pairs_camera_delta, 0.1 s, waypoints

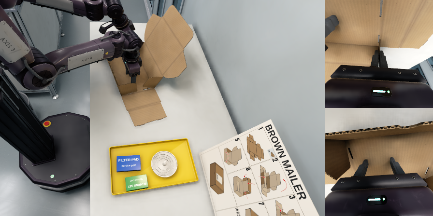R -150 -143 939, -15 54 83, -39 -81 45, 65. L -152 -317 984, 20 41 89, -38 -80 46, 3. Base. Camera 1589, 16 -54 -83

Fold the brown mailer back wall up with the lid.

R: position x=+5 y=-12 z=-26 rotation rx=-0.1 ry=+1.1 rz=+0.3 grip=+1 | L: position x=-26 y=+20 z=+10 rotation rx=+1.1 ry=+3.0 rz=-1.3 grip=-3 | base forward=+0 left=+0 turn_left=+0.0
